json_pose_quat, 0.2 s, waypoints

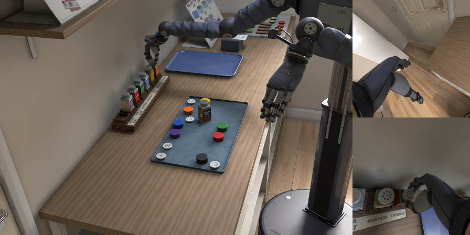R 212 -880 996, 1 -2 -100, -4 -100 2, 29, tips 15 26 123, 24 71 125, 5 68 124, -10 43 56, -22 42 50. L 564 88 1265, 0 0 -100, -100 0 0, 96, tips 15 12 123, 21 -106 124, 4 -106 125, -13 -107 122, -28 -104 102. Base. Camera 1422 619 1882, -56 -63 -54, -72 70 -7
{"right": {"position": [0.212, -0.880, 0.996], "rotation": [0.008, 1.000, -0.022, 0.005], "gripper": 0.029, "thumb": [0.015, 0.026, 0.123], "index": [0.024, 0.071, 0.125], "middle": [0.005, 0.068, 0.124], "ring": [-0.010, 0.043, 0.056], "little": [-0.022, 0.042, 0.050]}, "left": {"position": [0.564, 0.088, 1.265], "rotation": [0.001, 0.707, -0.707, 0.001], "gripper": 0.096, "thumb": [0.015, 0.012, 0.123], "index": [0.021, -0.106, 0.124], "middle": [0.004, -0.106, 0.125], "ring": [-0.013, -0.107, 0.122], "little": [-0.028, -0.104, 0.102]}, "base": [0.000, 0.000, 0.000]}

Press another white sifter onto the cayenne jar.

{"right": {"position": [0.212, -0.879, 0.978], "rotation": [0.000, 1.000, -0.023, 0.002], "gripper": 0.014, "thumb": [0.020, 0.067, 0.104], "index": [0.021, 0.048, 0.117], "middle": [0.006, 0.051, 0.117]}, "left": {"position": [0.565, 0.084, 1.265], "rotation": [0.001, 0.708, -0.707, 0.000]}}
